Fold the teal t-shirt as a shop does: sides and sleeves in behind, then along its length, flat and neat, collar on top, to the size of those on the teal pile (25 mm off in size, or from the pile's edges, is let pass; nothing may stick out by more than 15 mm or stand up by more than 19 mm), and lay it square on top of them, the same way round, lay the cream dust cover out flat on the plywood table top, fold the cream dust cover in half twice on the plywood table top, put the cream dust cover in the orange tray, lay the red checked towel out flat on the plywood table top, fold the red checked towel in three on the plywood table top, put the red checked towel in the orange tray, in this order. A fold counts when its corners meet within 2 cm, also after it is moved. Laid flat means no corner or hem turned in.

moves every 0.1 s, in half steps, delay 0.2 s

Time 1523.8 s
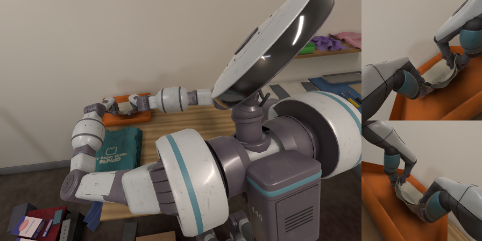C544 R407708494482594530452465581000t521545653i531563655m504560653e545652443 L373708490500594535499535406000t522454655i531436655m512434657e390668335

R502510487 L502508487497500499500
R502506492t505539482 L500506491
R500504496
hold
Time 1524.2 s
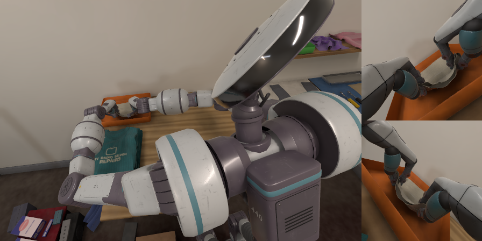C544 R407710491483594528452467581000t521545653i531563655m504560653e545653443 L373710487500594533500533406000t522454655i531436655m512434657e390668332

R500502500
hold
Rt505538483i497472487 Lt504457480m495517491
Rt503525490i498485493m502500498 Lt502471488i498514493m494508494
Rt501499498i499509499m501517501 Lt500500497i499491499m496491498
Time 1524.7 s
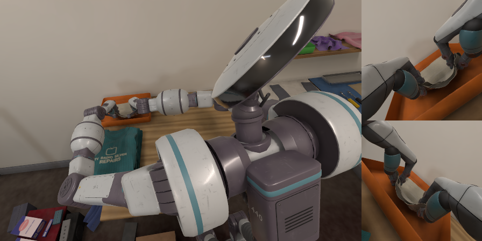C544 R407711490483594528452467581000t521545653i531563655m504560653e545653443 L373711487500594533500533406000t522454655i531436655m512434657e389668332

Rt500481500i500526500m501525501 Lt500521499i499474499m498477498
Rt501475501i501525500m501522501 L500500500t500526500i499474500
Ri500522500m500518501 Lt500523500i499479500m499481500
Rt500492500i500509499 Lt500509500i500493500m499492500
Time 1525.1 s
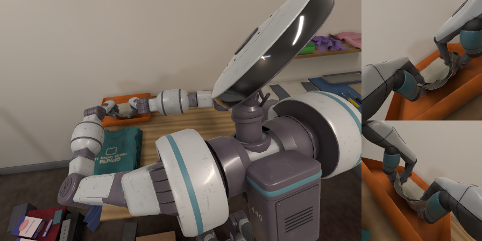C544 R407711490483595528452467581021t521537652i530579655m506579654e545653443 L373711487500594533500533406022t522462653i530420655m507420654e389668332

Ri500503499 Lt500501500
Lt500499500
Ri500499500
hold
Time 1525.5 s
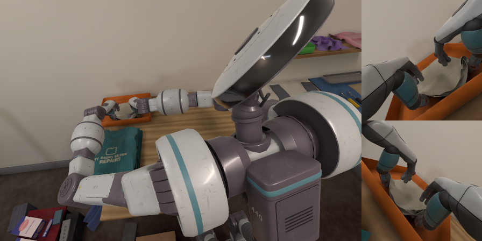C544 R407711490483595528452467581048t522523653i530592654m506592655e545653443 L373711487500594533500533406048t521476653i530408655m506408654e389668332

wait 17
R502500499 L496500497497500499500
R505498497497500499500 L494500497
R509498495496502497500e504490507 L485498494496500500500
R511496496495502496500 L483496494494500501500
R514496497494502497500 L477494492493500499500
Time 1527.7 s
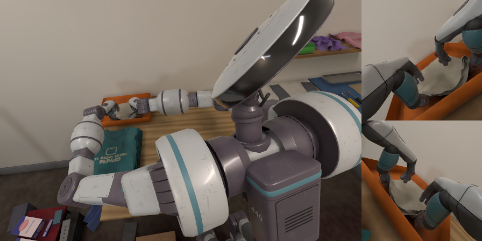C544 R408711490484595527452468582048t522523653i530592654m506592655e546653443 L373711486500595532500532405048t521476653i530408655m506408654e389668333

R520494498494504497500 L475494493493502499500
R525496500495504498500 L471496493
R528496500496504497500 L469498494496500500500
R529498502496504497500 L469498494496498500500
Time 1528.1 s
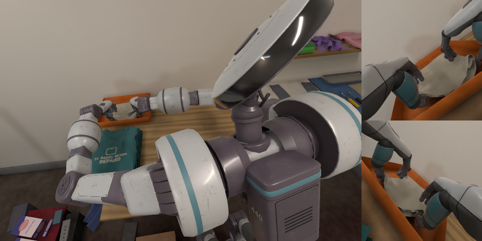C544 R411710489486596524453472584048t522523653i530592654m506592655e548652445 L368710484501596527499527404048t521476653i530408655m506408654e388665334

R526496501 L471494498496500500500
R522496502496502497500 L477496497
R513494499496502497500 L485494497496500500500
R509486500 L492488498496502500500
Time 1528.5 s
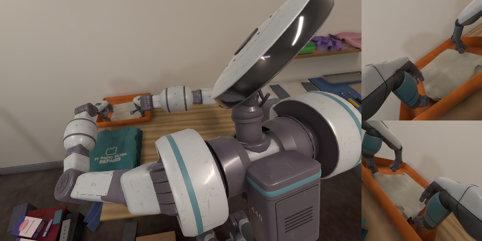C544 R417709489488597522454475585048t522523653i530592654m506592655e553652446 L362709483501597525499525403048t521476653i530408655m506408654e387664336

R506480499e505484509 L495478498
R504472500497500499500 L496472497498502501500
R502468499496500497500 L498468497497502502500
R501466497496500497500 L499466498496504500500
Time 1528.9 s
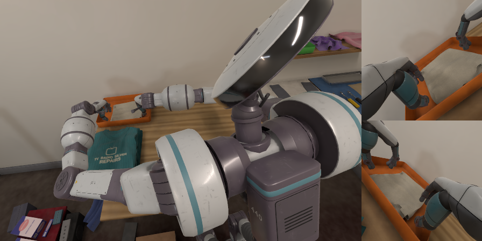C544 R419706489489597521455476586048t522523653i530592654m506592655e554649448 L360706483501597523498523403048t521476653i530408655m506408654e386662336

R501466497496500497500 L498468501
R500470500496500497500 L500470500496504500500
R497472499495500498500 L502472499494504501500
R497474499494500497500 L502472499494504501500
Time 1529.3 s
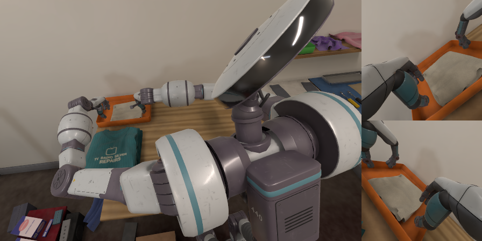C544 R419699489490598518454479587048t522523653i530592654m506592655e554646449 L360700482501598520496520402048t521476653i530408655m506408654e385659338

R497472499494500497500e491478505 L504474500493504499500
R495472498494500497500e489476504 L507474501493504499500
R495474498494500497500e486478503 L507472501493504499500
R495476498495500496500 L509474500494504501500
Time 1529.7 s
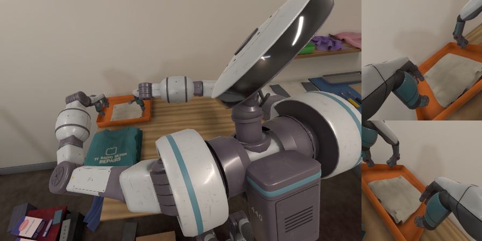C544 R418694488492599514454484587048t522523653i530592654m506592655e552642450 L361694482501599516493516401048t521476653i530408655m506408654e385655340

R493474499495500496500 L510474501494504501500
R492474498495500498500 L510476501494504501500
R492478498495500498500 L510480501493502499500e495482512
R495486498496502497500 L508484502
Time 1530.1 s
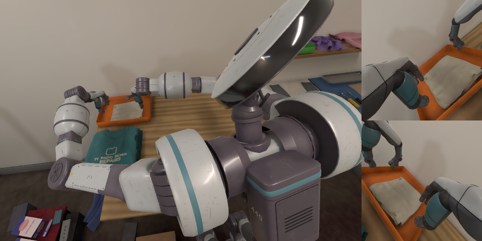C544 R417689488495599510454488588048t522523653i530592654m506592655e549639450 L362689482501599511490511401048t521476653i530408655m506408654e384653342

R496488500 L505488502497502499500
L502494499
hold
hold
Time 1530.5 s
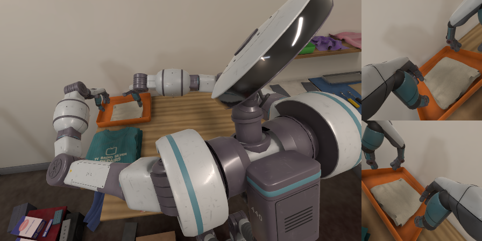C544 R416686487496600508454491588048t522523653i530592654m506592655e548638450 L364686482501600508489508401048t521476653i530408655m506408654e383651344

R500500500
Lt500502500i500499500m500498500
L499502503t500505500i500495500m500495500
L501504506498498501500t500509500i500492500m500492500
L502506508498496501500t500511500i500489500m500490500
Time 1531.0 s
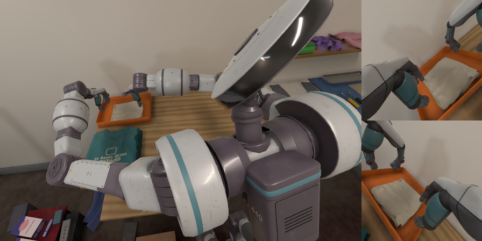C544 R416686487496600508454491588048t522523653i530592654m506592655e548638450 L364686482501600508489508401052t521478653i530406655m506406655e384651344

L504506511t500511500i500489500m500489500
L504510511500496500500t500511500i500489500m500489500
L505510513498494501500t500511500i500489500m500489500
L505512513498494501500t500512500i500489500m500489500
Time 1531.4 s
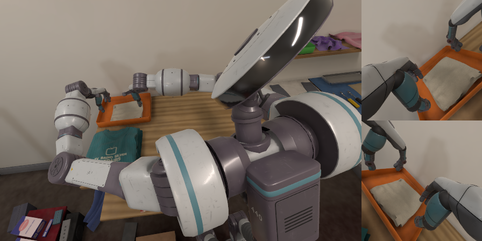C544 R416686487496600508454491588048t522523653i530592654m506592655e548638450 L364687484501600508491508401078t521491653i530393655m506393655e384651346

L504510516498494501500t500511500i500490500m500489500
L503512514497494499500
L503510514498494501500
L503510514498494501500
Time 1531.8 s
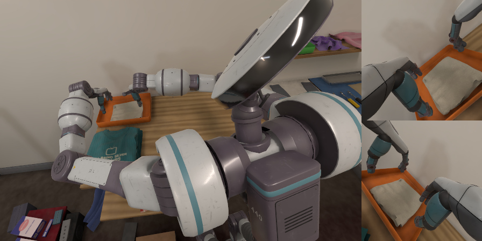C544 R416686487496600508454491588048t522523653i530592654m506592655e547638450 L365689487501600506495506400105t521504653i530379655m505380655e386651349

L506510515
L506510515500496500500
L503510514500494500500
L503510514498494501500
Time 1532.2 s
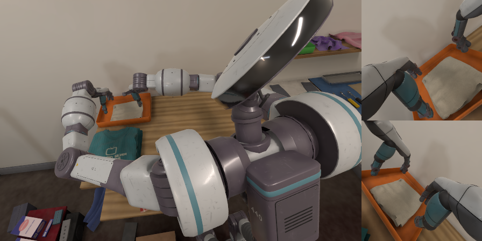C544 R416686487496600508454491588048t522523653i530592654m506592655e547638450 L366692490500600505499505400106t521505653i530379655m505379655e387652351

L503510514498494501500
L505510513498494501500
L503508510
L502506508500498500500
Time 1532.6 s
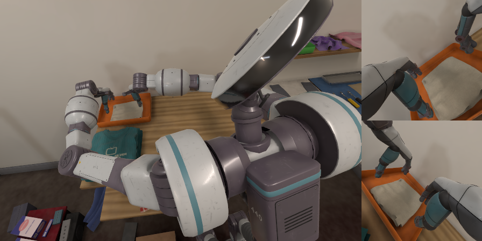C544 R416686487496600508454491588048t522523653i530592654m506592655e547638450 L367693493500600504503504400106t521505653i530379655m505379655e389653354

L501504506500498500500
hold
L501502502
hold
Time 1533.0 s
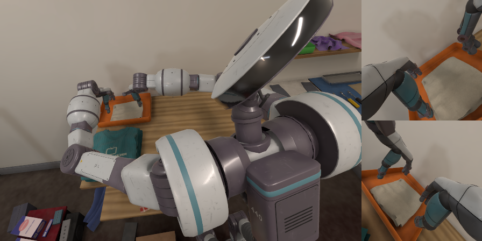C544 R416686487496600508454491588048t522523653i530592654m506592655e547638450 L367694494500600504505504400106t521505653i530379655m505379655e390653356

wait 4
L500504500
L500510500
L500518500500498500500
L503522501
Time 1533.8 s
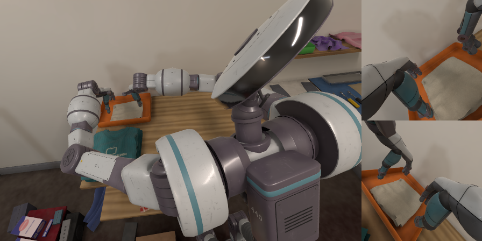C544 R416685487496600508454491588048t522523653i530592654m506592655e548638450 L367695494500600504505504400106t521505653i530379655m505379655e390653356

L503528501497498499500
L503532501497496499500
L501532502
L501534502
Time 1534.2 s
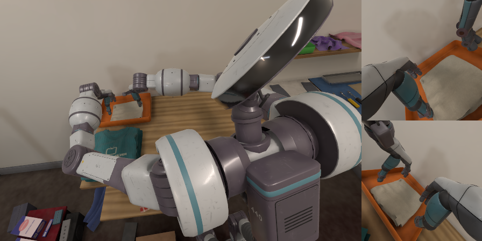C544 R416686487496600508454491588048t522523653i530592654m506592655e548638450 L368700494500600503506503400106t521505653i530379655m505379655e391655356

L503532501500498500500
L503534501500496500500
L503530501
L502526499500498500500e502504499
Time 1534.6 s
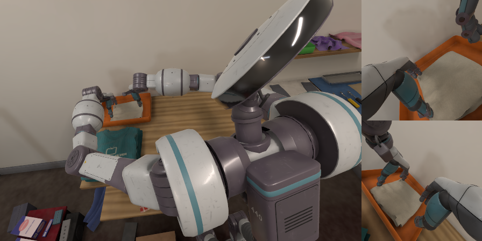C544 R416686487496600508454491588048t522523653i530592654m506592655e547638450 L368707494500600502508502400106t521505653i530379655m505379655e392658356

L500520500
L500514500
hold
hold
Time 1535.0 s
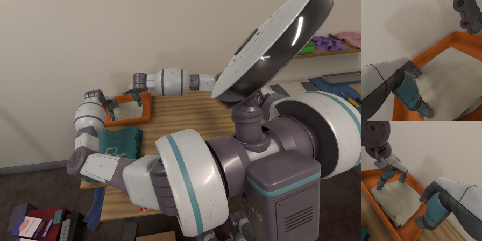C544 R416685487496600508454491588048t522523653i530592654m506592655e548638450 L368712494500600502510502400106t521505653i530379655m505379655e393659356

hold
hold
L500502500
L500504500
L500506500
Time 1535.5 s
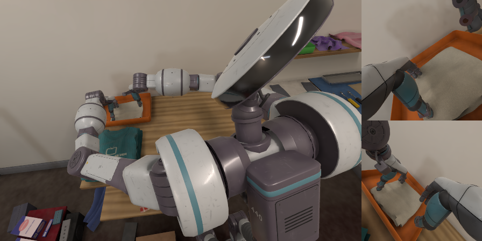C544 R416686487496600508454491588048t522523653i530592654m506592655e548638450 L368712494500600502509502400106t521505653i530379655m505379655e393659356

L500506500
hold
L500504500
L498504501
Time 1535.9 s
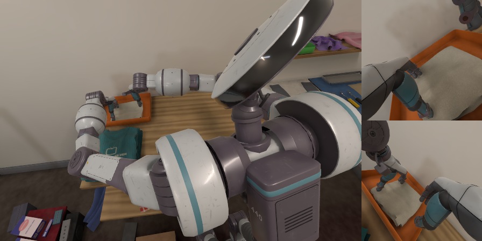C544 R416686487496600508454491588048t522523653i530592654m506592655e548638450 L368713494500600502509502400106t521505653i530379655m505379655e393659356

L500506500
L500504500
L500504500
L500504500
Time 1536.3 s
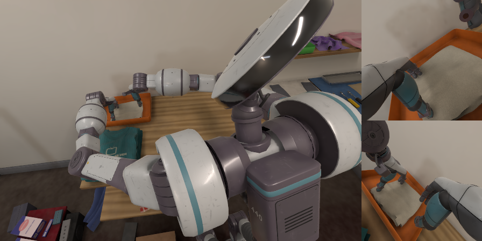C544 R416685487496600508454491588048t522523653i530592654m506592655e548638450 L368714494500600502509502400107t521505653i530379655m505379655e393660356

L500504500
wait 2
L500504500
L500506500500498500500
L500506500498498501500t501500500
L500506500498500501500
hold
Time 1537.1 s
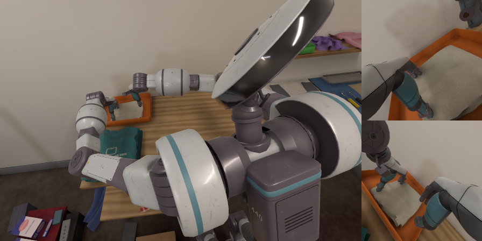C544 R416685487496600508454491588048t522523653i530592654m506592655e548638450 L368714494500600501510501401107t521505653i530379655m506378655e394659357

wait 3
Lm500501500
hold
hold
L500506500
Lm501500500
hold
Lt501499500
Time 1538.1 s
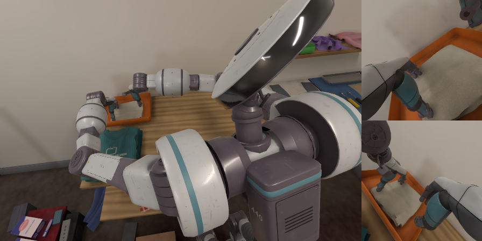C544 R416685487496600508454491588048t522523653i530592654m506592655e548638450 L368714494500600501510501401107t521506653i530379655m506378654e394659357

hold
L500506500
Lt501503500i500496500m500497500
L499506503t501507499m500492500
L498506505t501510498i500493499m500489500
L499506507t501509498i500495499m499489500
L501506506t500507498m499491500
L501506506t500504498
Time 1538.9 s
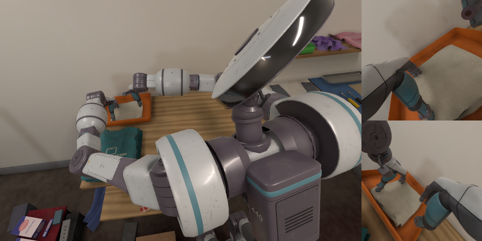C544 R416685487496600508454491588048t522523653i530592654m506592655e548638450 L368715495500600501510501401119t522514652i530371654m506370654e394659358

L498506505
L499504507t500501499m500499500
Lt500499500m500501500
L500506504t500497501m500502500
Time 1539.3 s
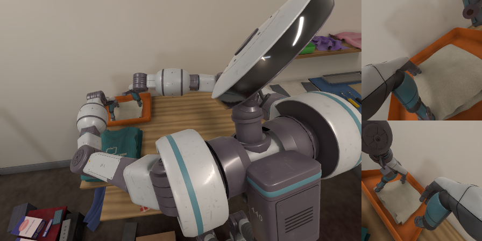C544 R416685487496600508454491588048t522523653i530592654m506592655e548638450 L368715496500600502510502401119t522518650i530371654m505365654e395659359

Lt500497502m500502500
Lt500497502m500503501
Lt500497501
Lt499497501m501504501
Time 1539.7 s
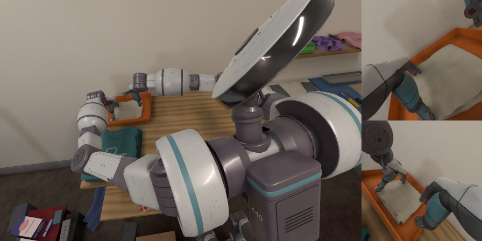C544 R416685487496600508454491588048t522523653i530592654m506592655e548638450 L368715497500600501510502401119t522516651i530371654m505366654e395659360

hold
Lt499497501m501504500
Lm500504500
Lm500504500
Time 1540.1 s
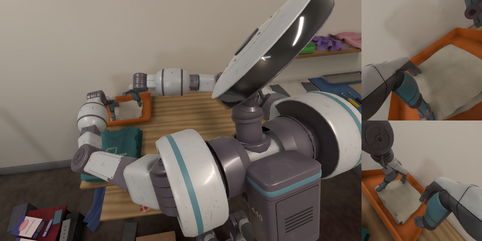C544 R416685487496600508454491588048t522523653i530592654m506592655e548638450 L368715497500600501510501401119t521514652i530371654m506368654e395659360

hold
Lm500503501
Lt500498500
hold
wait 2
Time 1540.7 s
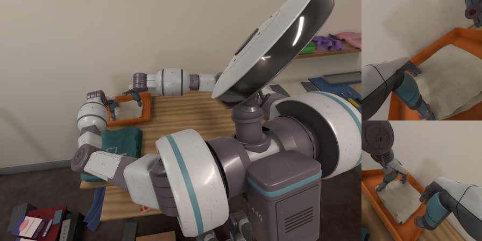C544 R416685487496600508454491588048t522523653i530592654m506592655e548638450 L368715497500600501510501400119t521513652i530371654m506371654e395659360

Lm500501501
Lt501498501
Lt501497501
hold
Lt501497500
Lt501497500m499501500
Lt501497500
hold
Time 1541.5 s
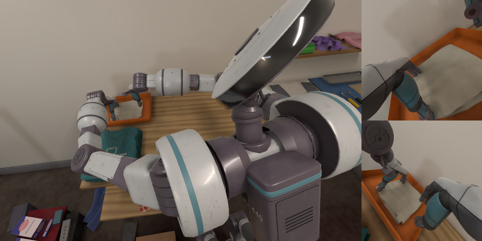C544 R416685487496600508454491588048t522523653i530592654m506592655e548638450 L368715497500600501510501400119t522511652i530371654m506370655e395659360

hold
Lm500500499
hold
hold
L500506500t501498501m500500501
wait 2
Lt501499500
